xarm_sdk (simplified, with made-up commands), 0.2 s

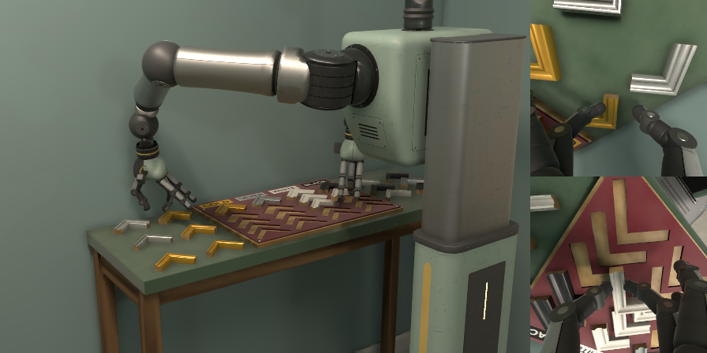R 438 -158 58, -1 8 -100, -70 71 7, 12, tips 0 -16 144, 23 77 145, 0 13 146, -23 79 144. L 624 379 59, 8 -12 -99, 71 70 -3, 34, tips 0 27 145, 23 -102 129, 0 -25 147, -23 -102 130. Base. Camera -981 1088 636, 80 -53 -28, -56 -83 -1
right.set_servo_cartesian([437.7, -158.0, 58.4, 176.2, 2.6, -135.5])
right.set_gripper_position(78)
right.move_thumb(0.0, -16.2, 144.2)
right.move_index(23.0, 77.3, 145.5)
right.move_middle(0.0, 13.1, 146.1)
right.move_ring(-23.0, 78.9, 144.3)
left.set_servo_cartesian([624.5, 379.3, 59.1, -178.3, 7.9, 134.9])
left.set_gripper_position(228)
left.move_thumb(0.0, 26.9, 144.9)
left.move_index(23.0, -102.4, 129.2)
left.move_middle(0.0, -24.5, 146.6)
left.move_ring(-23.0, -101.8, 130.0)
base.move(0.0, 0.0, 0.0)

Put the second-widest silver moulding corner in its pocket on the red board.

right.set_servo_cartesian([416.7, -122.9, 58.3, 175.7, 2.5, -135.4])
right.set_gripper_position(1)
right.move_thumb(0.0, 3.3, 135.1)
right.move_index(23.0, 77.7, 145.3)
right.move_middle(0.0, -16.8, 129.7)
right.move_ring(-23.0, 78.6, 144.5)
left.set_servo_cartesian([634.8, 431.0, 58.7, -178.4, 7.5, 134.5])
left.move_thumb(0.0, 27.1, 144.8)
left.move_index(23.0, -102.0, 129.7)
left.move_middle(0.0, -24.4, 146.6)
left.move_ring(-23.0, -102.7, 129.2)
base.move(0.1, 0.0, 0.0)
